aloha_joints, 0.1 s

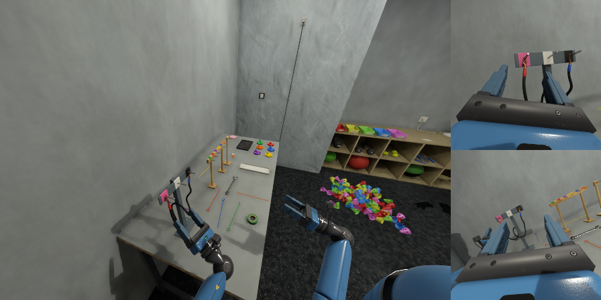R joints 51 9 98 107 -91 125, 491 -379 296, 67 69 28, 74 -62 -27, 70. L joints -45 9 89 -119 -80 -112, 524 47 288, 68 54 49, 71 -65 -28, 70. Torso joints 662. Base. Camera 118 -21 814, 84 -20 -50, -23 -97 0
[-0.781, 0.151, 1.551, -2.074, -1.403, -1.949, 0.74, 0.882, 0.165, 1.713, 1.868, -1.585, 2.177, 0.74, 0.662, 0.000, 0.000, 0.000]

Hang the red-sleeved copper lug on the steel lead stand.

[-0.803, 0.126, 1.567, -2.092, -1.387, -1.954, 0.74, 0.881, 0.167, 1.709, 1.867, -1.585, 2.176, 0.74, 0.662, 0.000, 0.000, 0.000]
